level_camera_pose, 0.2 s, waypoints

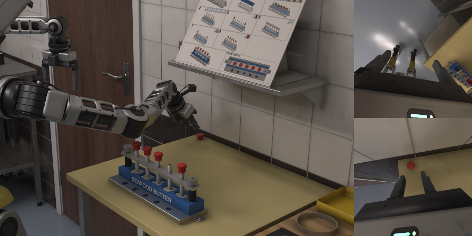R 57 686 1929, 44 79 43, 70 0 -72, 40. L -405 509 1856, 0 100 0, 91 0 -42, 110. Base. Camera 757, 0 32 95, 100 0 0
R514671732544579543570500428040 L399627714500600500591500458110 B500500500

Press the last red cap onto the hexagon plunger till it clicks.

R518675737546577545570500429040
